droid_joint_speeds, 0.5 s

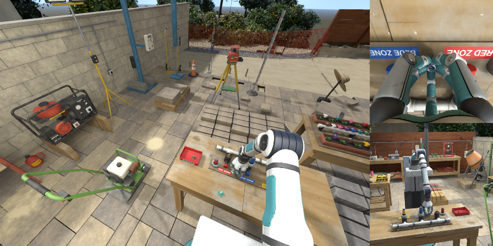R joints -5 64 88 1 28 -31, 617 56 23, 0 0 -100, 81 58 0, 13, tips 0 -15 145, 14 -4 145, 8 12 145, -9 11 145, -14 -5 145. Torso joints 893. Base. Camera 20 220 982, 67 28 -69, 39 -92 0

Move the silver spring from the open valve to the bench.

[0.00, 0.01, -0.01, 0.00, 0.00, 0.00, 1.00, 0.000, -0.006, 0.004, 0.010, -0.006, 0.006, 0.008, 0.008, 0.007, -0.007, 0.008, 0.005, -0.011, -0.002, 0.007, 0.000, 0.000, 0.000, 0.000]
